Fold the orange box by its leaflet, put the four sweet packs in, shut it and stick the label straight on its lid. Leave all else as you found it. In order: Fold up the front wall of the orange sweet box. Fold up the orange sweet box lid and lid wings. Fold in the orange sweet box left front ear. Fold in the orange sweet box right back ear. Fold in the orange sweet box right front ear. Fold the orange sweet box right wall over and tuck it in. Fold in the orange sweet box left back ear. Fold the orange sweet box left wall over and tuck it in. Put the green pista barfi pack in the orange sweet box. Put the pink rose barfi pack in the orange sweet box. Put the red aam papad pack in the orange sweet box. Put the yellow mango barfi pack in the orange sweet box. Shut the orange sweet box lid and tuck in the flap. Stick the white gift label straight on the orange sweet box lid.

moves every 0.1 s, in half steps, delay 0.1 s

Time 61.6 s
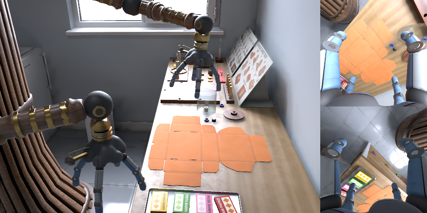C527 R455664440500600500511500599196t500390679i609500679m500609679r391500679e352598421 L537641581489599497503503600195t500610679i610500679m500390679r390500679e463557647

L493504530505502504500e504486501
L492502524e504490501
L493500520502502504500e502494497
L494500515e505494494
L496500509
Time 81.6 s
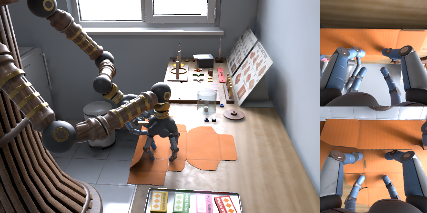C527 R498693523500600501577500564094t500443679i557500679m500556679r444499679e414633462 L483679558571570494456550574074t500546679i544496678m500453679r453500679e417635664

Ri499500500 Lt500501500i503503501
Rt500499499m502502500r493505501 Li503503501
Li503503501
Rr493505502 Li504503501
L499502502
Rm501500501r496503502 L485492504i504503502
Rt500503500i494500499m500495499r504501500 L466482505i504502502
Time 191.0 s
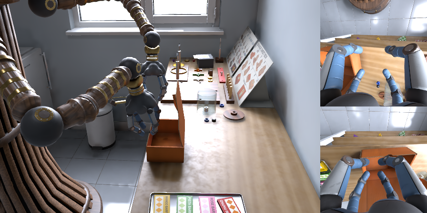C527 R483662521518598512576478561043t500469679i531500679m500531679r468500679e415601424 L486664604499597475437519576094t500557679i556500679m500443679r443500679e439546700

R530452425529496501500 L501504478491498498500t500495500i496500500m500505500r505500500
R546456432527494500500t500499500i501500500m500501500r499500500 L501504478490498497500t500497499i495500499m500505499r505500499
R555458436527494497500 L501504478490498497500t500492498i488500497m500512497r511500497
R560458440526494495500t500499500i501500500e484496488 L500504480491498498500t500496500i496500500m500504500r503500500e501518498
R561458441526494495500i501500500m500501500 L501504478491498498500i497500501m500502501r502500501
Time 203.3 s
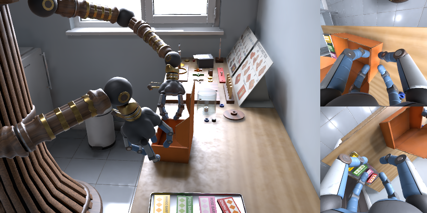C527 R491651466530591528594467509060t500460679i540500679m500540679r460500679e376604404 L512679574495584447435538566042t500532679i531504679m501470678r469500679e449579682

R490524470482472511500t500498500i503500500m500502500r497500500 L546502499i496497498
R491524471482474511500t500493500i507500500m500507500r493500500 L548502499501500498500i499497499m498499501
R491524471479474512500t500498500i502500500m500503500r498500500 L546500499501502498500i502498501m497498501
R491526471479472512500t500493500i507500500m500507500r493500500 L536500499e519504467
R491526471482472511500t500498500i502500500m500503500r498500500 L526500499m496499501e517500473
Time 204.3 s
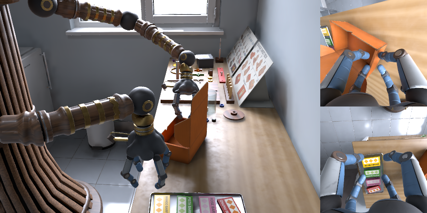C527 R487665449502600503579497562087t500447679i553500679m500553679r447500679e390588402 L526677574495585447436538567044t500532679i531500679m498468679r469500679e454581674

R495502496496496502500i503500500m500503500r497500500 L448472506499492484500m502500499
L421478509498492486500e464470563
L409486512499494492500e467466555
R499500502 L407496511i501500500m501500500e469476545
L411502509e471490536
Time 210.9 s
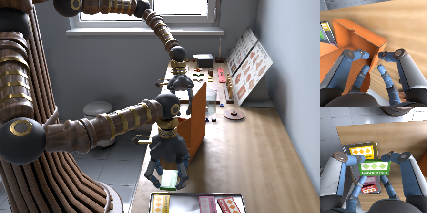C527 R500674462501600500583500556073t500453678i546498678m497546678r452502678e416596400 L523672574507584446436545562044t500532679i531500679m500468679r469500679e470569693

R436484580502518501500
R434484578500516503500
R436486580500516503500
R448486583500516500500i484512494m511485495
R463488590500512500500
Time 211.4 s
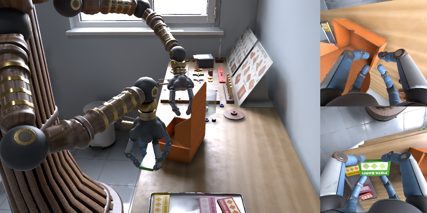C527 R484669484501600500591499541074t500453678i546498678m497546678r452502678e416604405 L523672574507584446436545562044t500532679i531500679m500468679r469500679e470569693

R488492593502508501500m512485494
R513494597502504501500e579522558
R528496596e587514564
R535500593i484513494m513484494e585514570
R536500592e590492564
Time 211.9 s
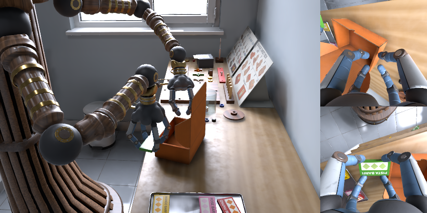C527 R488668510500600499593500537074t500453678i547498678m497546678r452502678e436611421 L523672574507584446436545562044t500532679i531500679m500468679r469500679e470569693

R536498592e595470560
R538498590501500498500e583478566
R542500588e568494576
R552506578e557498575
R566514562e549496569
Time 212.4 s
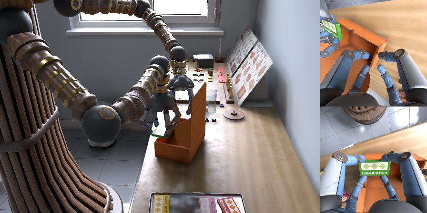C527 R498669533499600499593501537074t500453678i547498678m497546678r452502678e455606436 L523672575507584446436545562044t500532679i531500679m500468679r469500679e470569693

R579528538e537496555
R581540518e526498542
R560558503e511508528
R535570496e497520520
R516564495e482536517
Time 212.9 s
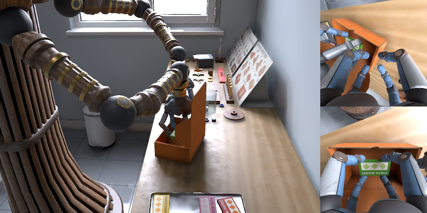C527 R517681541499600499593501537074t500453678i547498678m497546678r452502678e465606451 L523672575507584446436545562044t500532679i531500679m500468679r469500679e470569693

R505552494
R499538494
R501524496
R498512496
hold
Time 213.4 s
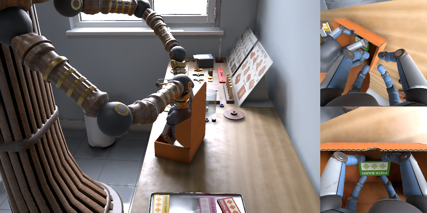C527 R519692541500600500593500537074t500453678i547498678m497546678r452502678e462613454 L523672575507584446436545562044t500532679i531500679m500468679r469500679e470569694

R500498497
hold
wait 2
R498498496 L497498498
L496498495
hold
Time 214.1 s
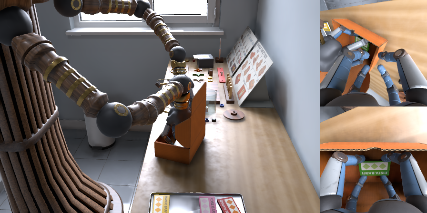C527 R519693541500600500593500537074t500453678i547498678m497546678r452502678e461613454 L523672574507584446436545562044t500532679i531500679m500468679r469500679e470569693

hold
hold
Rt500506499i492504498m504492498r509496498
Rt500499500i499500500m500499500r501500500
Ri501500500m500501500r499500500
Rt500499500i502501500m501502500r499499500
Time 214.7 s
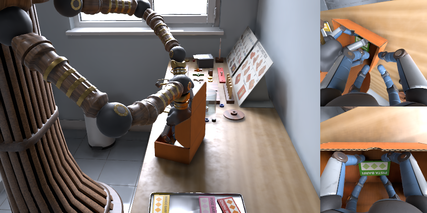C527 R519693541500600500593500537076t500451678i547496678m496547678r451503678e461613454 L523672574507584446436545562044t500532679i531500679m500468679r469500679e470569693

Rt500498500i502502500m501502500r499498500
Rt500498500i503502500m501502500r498498500
Rt500493500i508502500m502508500r493498500
R497498498t500492500i509502500m503509500r492497500
Rt500495500i506502500m503506500r495498500
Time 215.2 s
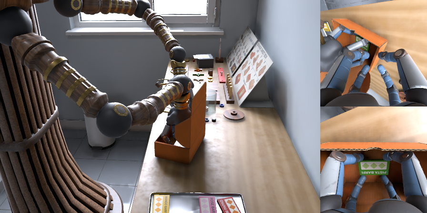C527 R519693541500600500593500537088t500445678i554499678m498553678r446502678e461613454 L523672574507584446436545562044t500532679i531500679m500468679r469500679e470569693

Rr499499500
R498480499
R497448500
R486424499i500500501m500500501
R468414496e510474480
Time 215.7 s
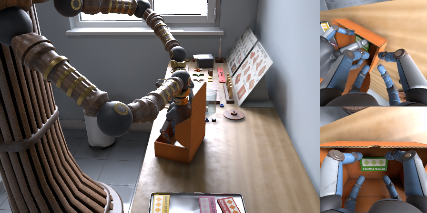C527 R518683541501600500593499537095t500442678i558500678m500557678r443500678e462611452 L523672574507584446436545562044t500532679i531500679m500468679r469500679e470569693

R444422491e500480470
R422442482i499500500e482496464
R413464463e463508453
R422478437e451508439
R436490418e442504427
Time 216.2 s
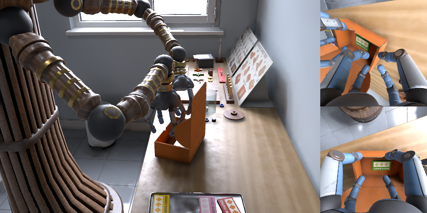C527 R501669535502600500593498538095t500442678i558500679m500557679r443500678e458609442 L523672574507584446436545562044t500532679i531500679m500468679r469500679e470569693

R448498406e434500424
R454500401e430496423 L498498499
R457500401e426492425
R457500401e421488429
R458500399e418482432
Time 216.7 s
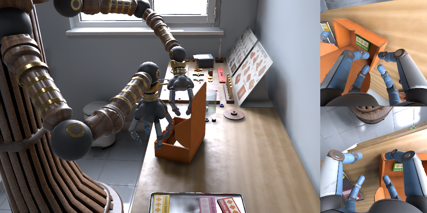C527 R486668507501600501593499538095t500442678i557500679m500557679r443500678e433608417 L523672574507584446436545562044t500532679i531500679m500468679r469500679e470569693

R471502399499498502500e424476438
R495504399499496502500e438470446
R525506406499492502500
R555510419499488502500
R575510429499486502500
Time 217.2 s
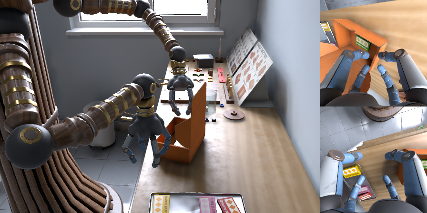C527 R489670480500600500590500543095t500442678i557500679m500557679r443500678e418601403 L523672574507584446436545562044t500532679i531500679m500468679r469500679e470569693

R580510435500484500500
R579510437498484499500
R579508437498486499500e535472503
R580508435500486497500e538472506
R580508435500486497500
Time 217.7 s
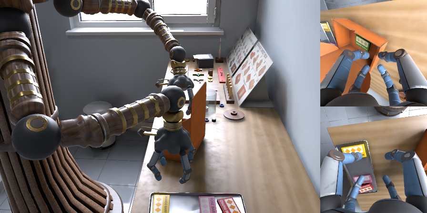C527 R509673464499600500583501555095t500442678i557500679m500557679r443500678e424595403 L523672574507584446436545562044t500532679i531500679m500468679r469500679e470569693

R579510437498484499500
R579510437498484499500
R573508442500486497500
R563506449500490497500e538486519
R543504465498492496500e532486514
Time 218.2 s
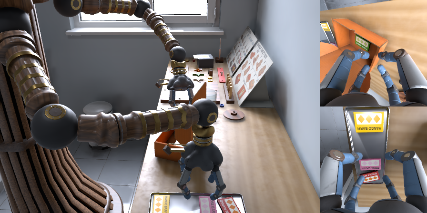C527 R533676445499600501574500567095t500442678i557500679m500557679r443500678e437589408 L523672574507584446436545562044t500532679i531500679m500468679r469500679e470569693

R518500486
hold
hold
hold
hold
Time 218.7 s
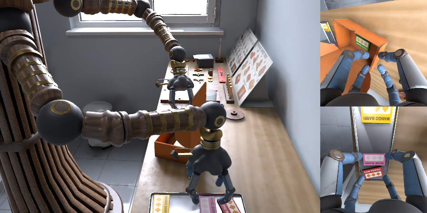C527 R535676443500600500573500568095t500442678i557500679m500557679r443500678e438588408 L523672574507584446436545562044t500532679i531500679m500468679r469500679e470569693

hold
R498500503 L499500502
hold
R498498503
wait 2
R498534506i501500500m500501500r499500501
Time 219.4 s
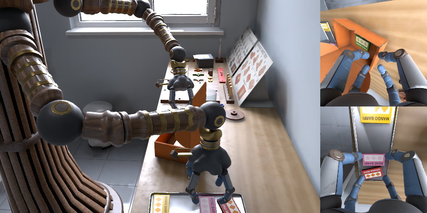C527 R535676444500600500573500568095t500442678i557500679m500557679r443500678e438588408 L523672574507584446436545562044t500532679i531500679m500468679r469500679e470569693

R497566510
R498566509r499500500
R499548504
R499536502
R497526500e509508512
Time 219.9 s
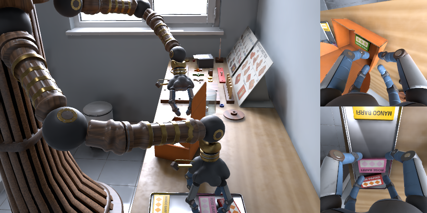C527 R535691445500600500573500568096t500442678i558500679m500558679r442500679e439596413 L523672574507584446436545562044t500532679i531500679m500468679r469500679e470569693

R497512500
R497502500
Rm500501500
Rt500505500i495500500m500494500r505500500
Rt500510500i489500500m500488500r511500500
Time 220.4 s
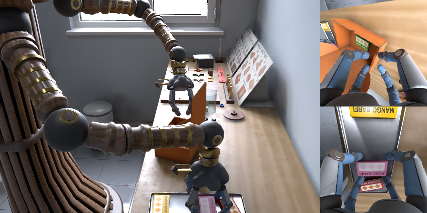C527 R535693445500600500573500568096t500442678i558500679m500558679r441500679e439596413 L523672574507584446436545562044t500532679i531500679m500468679r469500679e470569693

Rt500511500i488500500m500488500r512500500
Rt500511500i488500500m500488500r512500500
Rt500502499i496500499m501495498r503499499
Rt500506497i489501496m501488495r511498496
Rt500511495i482502493m501480492r519498493
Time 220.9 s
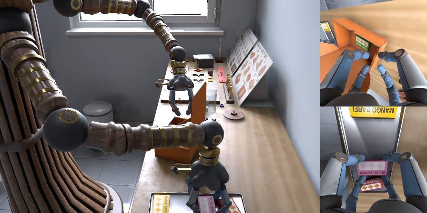C527 R535693445500600500573499568079t500451679i550499679m499549679r449501679e439596413 L523672574507584446436545562044t500532679i531500679m500468679r469500679e470569693

Rt500513495i481502493m502480493r520498493
R497496500i483503494m504482494r518497494
R499488502i485505495r515494495
R500478500t500512496i488508496m506483494r513491496
R498474499r513490496
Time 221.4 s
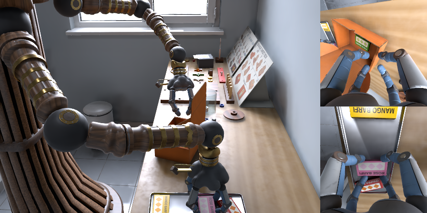C527 R535692445500600500573500568074t500452678i545496677m497546677r454505677e439596413 L523672574507584446436545562044t500532679i531500679m500468679r469500679e470569693

R497472500
R499472502i488509497m507483495r513489496
R499478502
Ri488511496m508483495r513488496
hold
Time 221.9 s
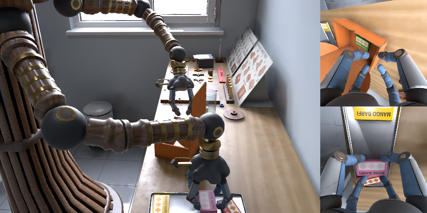C527 R535686445500600500573500568074t500452678i545496677m497546678r454504677e438593411 L523672574507584446436545562044t500532679i531500679m500468679r469500679e470569693

Ri488511496m509483494r514486496
hold
R490482503i488512496r514486495
R479454512500502500500
R458444526500506500500i488513496m510483494r514486495e484480478
R434456546500512500500e472492477
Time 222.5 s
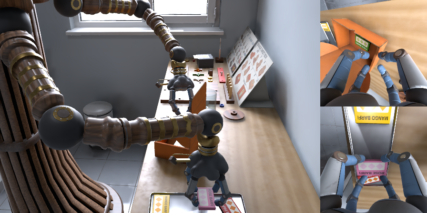C527 R533681446500600500573500568075t500452678i545497677m497546678r454503677e437592409 L523672574507584446436545562044t500532679i531500679m500468679r469500679e470569693

R417472561502514501500e465510484
R414482566502516501500i488514496m512483494e466518489
R416486567500516503500e470520493
R416488567500516503500e474524498
R413488567502516501500e474522498
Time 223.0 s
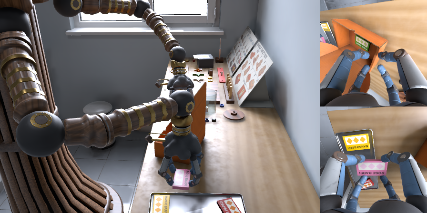C527 R510673464501600500583500556075t500452678i545497677m497546678r454503677e424595403 L523672574507584446436545562044t500532679i531500679m500468679r469500679e470569693

R413486567502516501500
R413486567500516503500m513483493
R416486567500516503500
R425490574500514503500
R446490587500512503500i487514495m514483493
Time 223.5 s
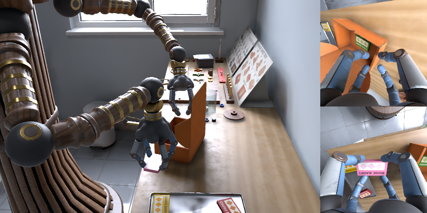C527 R487670482501600500590499543075t500452678i545497677m497546678r454503677e418602405 L523672574507584446436545562044t500532679i531500679m500468679r469500679e470569693

R474492598500510503500e555530546
R509496599e579522558
R530498600e588520570
R538500600e588518576
R539498601501500498500e583512576
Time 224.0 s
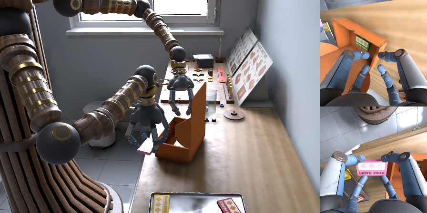C527 R487668509499600499593501537075t500452678i545497677m497546678r454503677e439609422 L523672574507584446436545562044t500532679i531500679m500468679r469500679e470569693

R539498599e576508579
R542500594e571504582
R550504590e566500582
R565512573e558494573
R581522548e546490562
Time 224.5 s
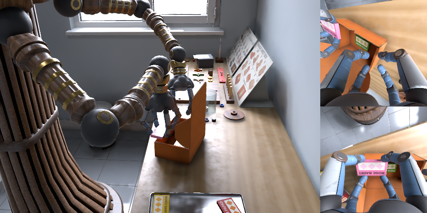C527 R498669533499600499593501537075t500452678i545497677m497546678r454503677e455610440 L523672574507584446436545562044t500532679i531500679m500468679r469500679e470569693

R583538526e531494545
R570556510e517502535
R547562500
R522558494
R505548494
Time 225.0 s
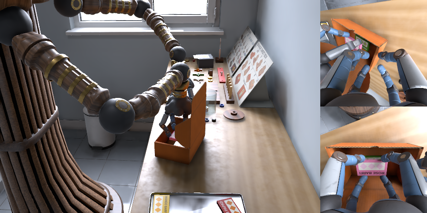C527 R518683542499600499593501537075t500452678i545497677m497546678r454503677e463611454 L523672574507584446436545562044t500532679i531500679m500468679r469500679e470569693

R500532493
R498518496
R500506497 L498498499
hold
hold
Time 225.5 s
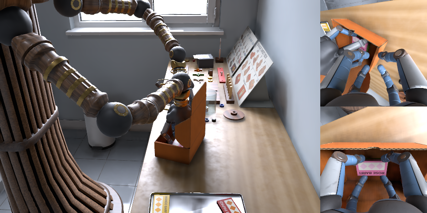C527 R518690541500600500593500537075t500452678i545497677m497546678r454503677e461613454 L523672574507584446436545562044t500532679i531500679m500468679r469500679e470569693

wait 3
R498496496 L497498498
hold
R498498496
hold
hold
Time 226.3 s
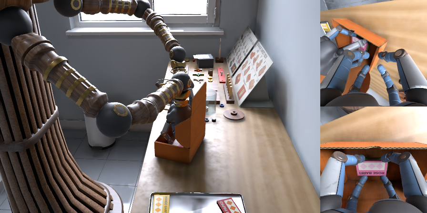C527 R518690541500600500593500537075t500452678i545497677m497546678r454503677e461613453 L523672574507584446436545562044t500532679i531500679m500468679r469500679e470569693

Rt499510497i490504497m505486496r511495497
Rt500503499i497504499m504495499r504496499
Rt500499500i501500500m500501500r499500500
Rt500499500i501501500m500501500r499499500
Rt500498500i502502500m501502500r498499500
Rt500498500i502502500m501502500r498498500
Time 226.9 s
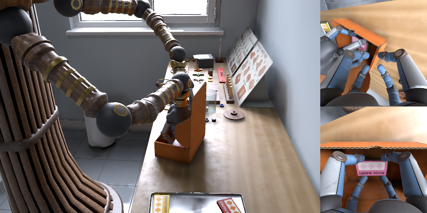C527 R518690541500600500593500537079t500450678i547496677m496548678r452505678e461613453 L523672574507584446436545562044t500532679i531500679m500468679r469500679e470569693

Rt500494500i507502500m502507500r494497500
Rt500493500i510503501m503509500r492497501
Rt500495500m502506500r494497501
Rt500499501i504502501
R498494499t500500501m501500501
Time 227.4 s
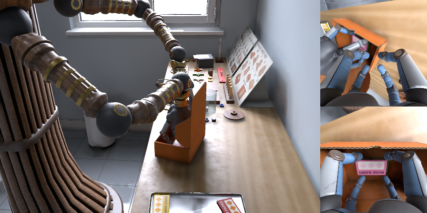C527 R518690541500600500593500537095t500443678i557499678m499557678r444501678e461613453 L523672574507584446436545562044t500532679i531500679m500468679r469500679e470569693

R496466499e512484497
R490434500m501500500r499500500e516474489
R468422496e506478482 L497496498
R442426491e493488472
R421442479e479500462
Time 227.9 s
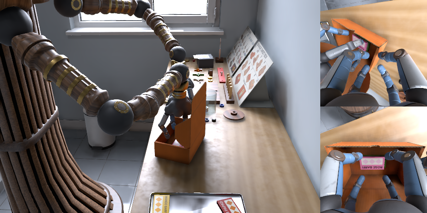C527 R516678541501600500593500537094t500443679i557500679m500557679r443500679e462609450 L523672574507584446436545562044t500532679i531500679m500468679r469500679e470569693

R412462464e464508451
R421480439e451510439
R436492415e439506427
R447498403e433500423
R454500401e430494423
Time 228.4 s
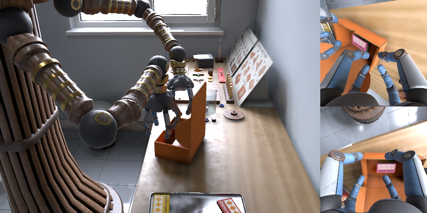C527 R494668525501600500593499537095t500443679i557500679m500557679r443500679e446610429 L523672574507584446436545562044t500532679i531500679m500468679r469500679e470569693

R457500401
R457500401
R461502399
R469502397499498502500e423474436
R500504403499492502500e447464448
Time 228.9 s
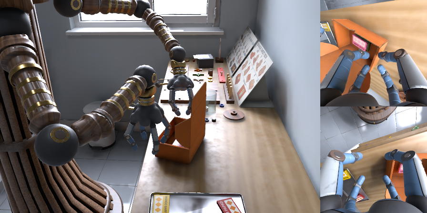C527 R484668501501600500593499537095t500443679i557500679m500557679r443500679e427608413 L523672574507584446436545562044t500532679i531500679m500468679r469500679e470569693

R536506412499486502500
R566508424499482502500 L500500500
R584508438499480502500
R589508447500480500500
R589506447498480499500e542468504
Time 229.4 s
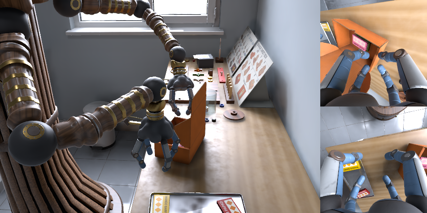C527 R496670478499600500587500550095t500443679i557500679m500557679r443500679e422599404 L523672574507584446436545562044t500532679i531500679m500468679r469500679e470569693

R586506444498480499500e544468508
R588506446500480497500e543474512
R588508446500478497500e545478516
R588508446500478497500e550480520
R589508447500480497500e551482525
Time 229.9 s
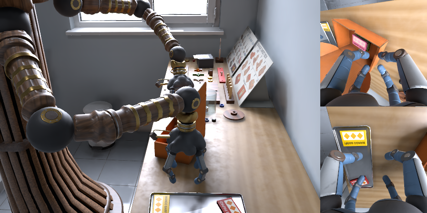C527 R521673462499600500575501567095t500443679i557500679m500557679r443500679e433591406 L523672574507584446436545562044t500532679i531500679m500468679r469500679e470569693

R588508446500480497500e555484531
R588506446498480496500e557484535
R583506449498480496500e557488540
R573506455500482497500e553490542
R561506461498486499500e551488543
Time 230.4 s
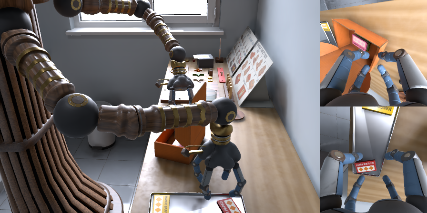C527 R545675447499600501560500580095t500443679i557500679m500557679r443500679e448586414 L523672574507584446436545562044t500532679i531500679m500468679r469500679e470569693

R534502478497492498500
R509498494
hold
hold
hold
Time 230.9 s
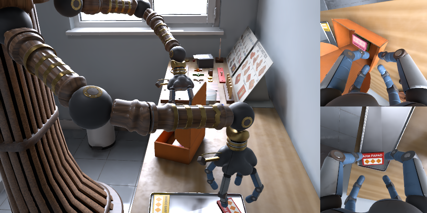C527 R554676442500600500554500584095t500443679i557500679m500557679r443500679e454584419 L523672574507584446436545562044t500532679i531500679m500468679r469500679e470569693

hold
R498500503 L499500502
R498500503 L499500502
R498500503
hold
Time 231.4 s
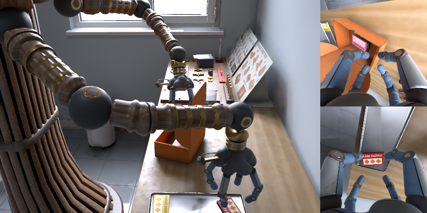C527 R554676442500600500554500584095t500443679i557500679m500557679r443500679e454584419 L523672574507584446436545562044t500532679i531500679m500468679r469500679e470569693

hold
hold
R497532498500494500500t500502500i498500500m500498500r501500500
R496564495500488500500t500507498i491500498m500491498r508500498
R496566495500488500500t500502500i498500500m500498500r502500500
